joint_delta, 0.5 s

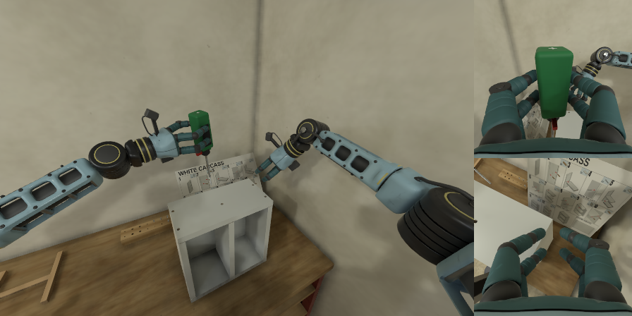R joints 96 24 -83 49 -72 68 -122, 693 -104 347, 34 51 -79, 83 -56 0, 20, tips 18 -18 131, 19 18 131, -19 18 131, -19 -19 131. L joints 82 54 -69 96 139 -15 36, 632 96 519, 60 -79 9, -79 -61 -7, 35, tips 18 25 130, 19 -26 131, -19 -26 131, -19 25 130. Torso joints 791. Base. Head -1 27. Camera 148 0 681, 89 -1 -45, -1 -100 0

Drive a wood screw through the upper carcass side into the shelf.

R500499500499500500500499t500500501i500500500m500500500r500500500 L637497396553459453660485t500461481i500555448m500556449r500445454 B500500500
